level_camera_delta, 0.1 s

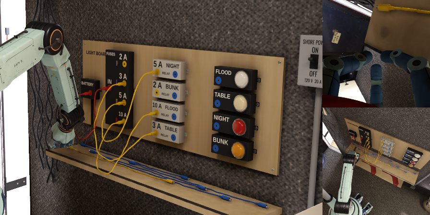R -404 531 2095, -32 63 71, 26 78 -57, 14, tips 0 -15 146, 14 8 147, -13 7 147. Base. Camera 583, 0 18 98, 100 -2 0

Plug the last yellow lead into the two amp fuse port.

R533507535500501500501t500500500i500500500m500500500 B500500500
